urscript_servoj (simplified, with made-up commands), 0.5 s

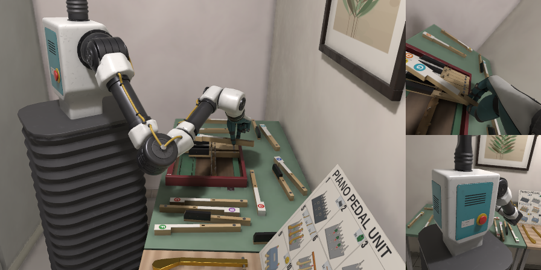R joints 1 46 123 57 -73 -12, 431 -301 107, 5 1 -100, 80 60 5, 8, tips 15 36 124, 24 58 125, 6 58 125, -10 42 56, -22 42 51. Torso joints 354. Base. Camera -349 -1190 665, 53 74 -42, 82 -57 2
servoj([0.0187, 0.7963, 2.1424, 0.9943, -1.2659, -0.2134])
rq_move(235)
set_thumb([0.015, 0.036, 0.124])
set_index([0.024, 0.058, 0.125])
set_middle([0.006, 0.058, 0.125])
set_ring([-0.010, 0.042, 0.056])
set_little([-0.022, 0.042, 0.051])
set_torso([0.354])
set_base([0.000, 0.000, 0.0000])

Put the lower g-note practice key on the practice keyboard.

servoj([0.0661, 0.5921, 2.1392, 1.0469, -1.4628, -0.5499])
rq_move(255)
set_thumb([0.016, 0.050, 0.119])
set_index([0.023, 0.051, 0.123])
set_middle([0.006, 0.051, 0.122])
set_ring([-0.011, 0.043, 0.056])
set_little([-0.021, 0.041, 0.051])
set_base([0.000, 0.000, 0.0002])
